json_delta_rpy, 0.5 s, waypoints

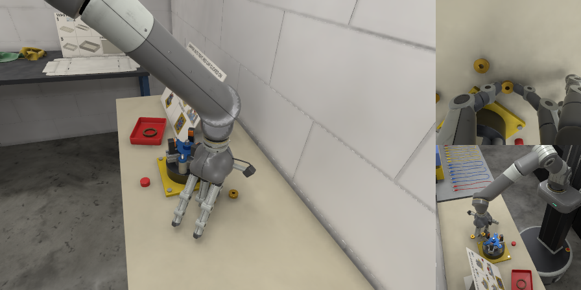R 625 -64 23, -1 -1 -100, -93 -36 1, 21, tips 0 -25 175, 30 116 164, 0 19 177, -30 117 163. Camera 337 -386 523, 54 59 -60, 77 -64 7

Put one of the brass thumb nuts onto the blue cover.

{"arm": {"position": {"x": 0.1, "y": 0.0, "z": 18.1}, "rotation": {"roll": -0.1, "pitch": 0.2, "yaw": 0.0}, "grip": 0.04, "thumb": {"thumb_x": 0.0, "thumb_y": 10.0, "thumb_z": -3.3}, "index": {"index_x": 0.0, "index_y": -15.4, "index_z": 9.9}, "middle": {"middle_x": 0.0, "middle_y": -16.0, "middle_z": -6.3}, "ring": {"ring_x": 0.0, "ring_y": -12.9, "ring_z": 8.7}}}
